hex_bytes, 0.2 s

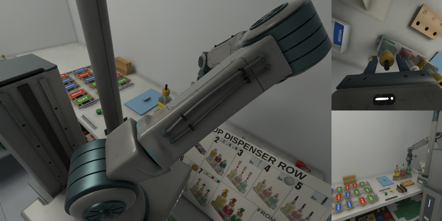R 179 468 582, 0 100 -1, -98 0 19, 54. Base. Camera 648, 4 64 76, 100 -6 0

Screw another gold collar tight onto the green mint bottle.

7FE7FA7FD8038017B0B68800800800
